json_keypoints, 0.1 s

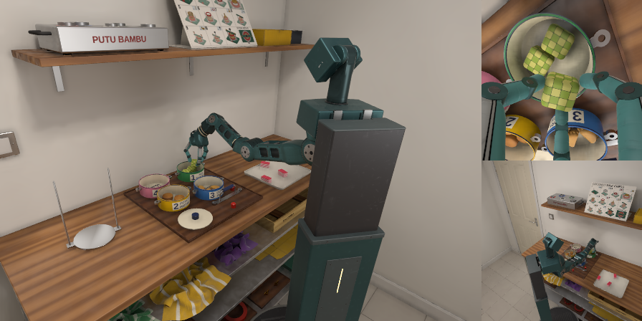R 607 397 108, 1 14 -99, -38 -92 -13, 48, tips 0 -32 152, 30 17 152, -27 16 152. Base. Camera -792 465 760, 89 -19 -42, -19 -98 4
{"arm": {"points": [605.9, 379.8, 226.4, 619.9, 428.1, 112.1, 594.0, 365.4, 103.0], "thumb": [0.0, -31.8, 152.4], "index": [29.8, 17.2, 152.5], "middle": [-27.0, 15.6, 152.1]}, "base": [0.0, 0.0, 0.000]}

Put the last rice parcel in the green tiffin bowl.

{"arm": {"points": [606.1, 380.0, 211.2, 617.2, 421.6, 96.0, 596.8, 372.1, 88.8], "thumb": [0.0, -27.8, 151.1], "index": [25.1, 14.2, 150.8], "middle": [-23.7, 14.0, 150.7]}}
